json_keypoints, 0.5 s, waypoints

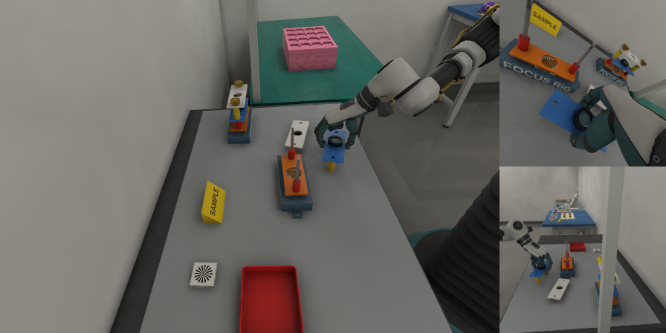R 374 -475 63, 0 0 -100, 59 -81 0, 51, tips 15 14 124, 23 80 125, 6 80 125, -10 43 56, -22 42 51. Base. Camera 898 -111 538, -39 -63 -67, -81 58 -7
{"arm": {"points": [373.5, -474.9, 182.8, 352.8, -446.0, 62.8, 395.0, -503.3, 62.8], "thumb": [14.7, 13.8, 124.3], "index": [23.4, 79.9, 125.1], "middle": [6.2, 80.1, 125.2], "ring": [-9.9, 42.8, 56.0], "little": [-21.9, 42.0, 51.1]}, "base": [0.0, 0.0, 0.000]}

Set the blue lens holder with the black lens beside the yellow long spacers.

{"arm": {"points": [374.2, -475.4, 174.2, 358.0, -452.6, 54.1, 391.3, -497.9, 54.2], "thumb": [16.0, 27.9, 122.4], "index": [22.8, 72.5, 124.3], "middle": [5.7, 72.7, 123.1], "ring": [-10.0, 43.0, 55.8], "little": [-21.4, 41.7, 51.0]}, "base": [-0.2, -0.1, 0.000]}
